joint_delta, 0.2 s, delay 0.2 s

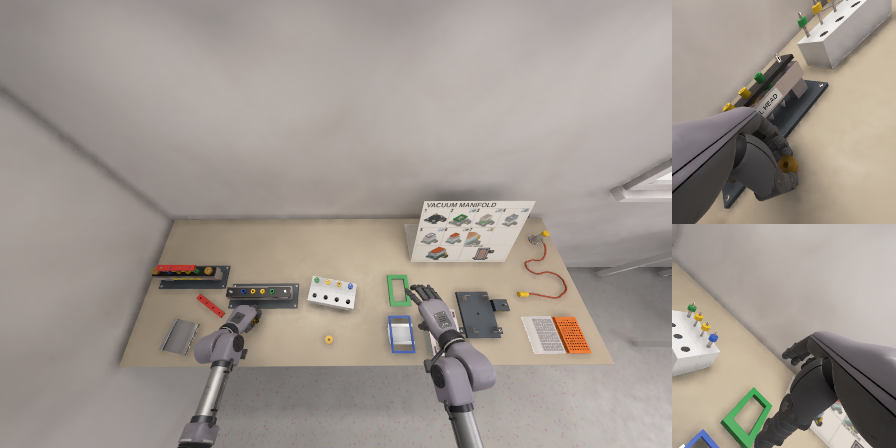R joints -38 9 127 22 -33 -18, 325 -255 208, 33 9 -94, 91 25 34, 96, tips 15 -12 123, 26 105 124, 5 106 125, -16 106 122, -40 102 103. L joints -22 13 90 34 -35 -34, 307 316 17, 1 0 -100, -94 34 -1, 20, tips 15 -27 124, 22 -62 126, 5 -62 125, -11 -40 64, -27 -38 58. Torso joints 723. Base. Head 0 62. Camera 224 0 968, 47 0 -88, 0 -100 0

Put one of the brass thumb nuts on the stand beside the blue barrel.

Rt500500500 L486506536485483526485t501484496i499510497m500507497r500500497l500500496 B500500500
